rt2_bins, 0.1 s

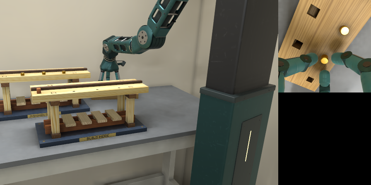R 589 -19 53, 0 0 -100, -89 46 0, 26, tips 0 -22 152, 19 11 153, -19 11 153. Base. Camera -501 714 425, 73 -63 -28, -64 -77 5

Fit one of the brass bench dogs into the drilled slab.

0 128 128 127 128 128 128 225 128 130 128 126 127 128 130 127 128 128 128 128
